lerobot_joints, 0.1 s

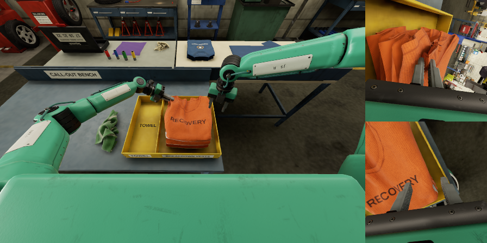R joints 112 37 -123 113 -80 66 -91, 524 -169 1033, -1 1 -100, -35 -94 -1, 56. L joints 62 34 -77 74 125 -53 13, 671 70 934, -1 -84 -54, 0 -54 84, 8. Torso joints 717. Base. Head 0 56. Camera 127 0 1496, 56 0 -83, 0 -100 0
{"right_j1.pos": 112.2, "right_j2.pos": 37.4, "right_j3.pos": -123.2, "right_j4.pos": 113.2, "right_j5.pos": -80.1, "right_j6.pos": 65.5, "right_j7.pos": -90.9, "right_grip.pos": 51, "left_j1.pos": 61.8, "left_j2.pos": 34.2, "left_j3.pos": -77.4, "left_j4.pos": 73.7, "left_j5.pos": 125.0, "left_j6.pos": -52.5, "left_j7.pos": 13.2, "left_grip.pos": 8, "t1.pos": 717.2, "forward.pos": 0.0, "left.pos": 0.0, "turn_left.pos": 0.0, "pan.pos": 0.0, "tilt.pos": 55.9}

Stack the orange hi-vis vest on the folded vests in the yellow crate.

{"right_j1.pos": 112.2, "right_j2.pos": 37.4, "right_j3.pos": -123.2, "right_j4.pos": 113.2, "right_j5.pos": -80.1, "right_j6.pos": 65.5, "right_j7.pos": -90.9, "right_grip.pos": 51, "left_j1.pos": 61.3, "left_j2.pos": 34.6, "left_j3.pos": -76.8, "left_j4.pos": 73.3, "left_j5.pos": 125.4, "left_j6.pos": -53.1, "left_j7.pos": 12.1, "left_grip.pos": 4, "t1.pos": 717.2, "forward.pos": 0.0, "left.pos": 0.0, "turn_left.pos": 0.0, "pan.pos": 0.1, "tilt.pos": 55.9}
